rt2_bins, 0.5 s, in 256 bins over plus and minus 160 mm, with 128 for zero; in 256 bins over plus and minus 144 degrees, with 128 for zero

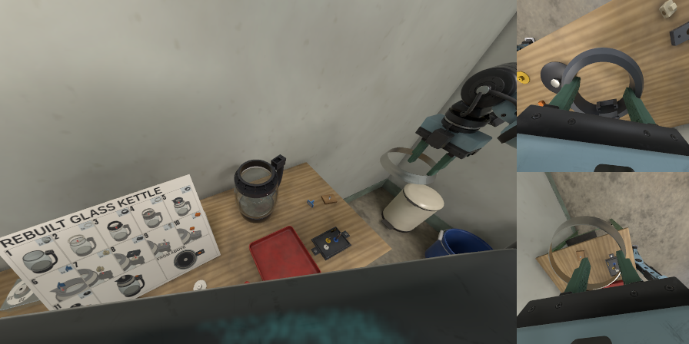R 397 -499 301, 0 -1 -100, -97 -24 0, 46. L 30 639 143, -1 0 -100, 29 96 0, 75. Base. Camera 101 -10 638, 69 -8 -72, -12 -99 0

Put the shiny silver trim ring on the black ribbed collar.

0 128 128 128 128 128 128 149 195 65 186 128 128 97 0 128 128 128
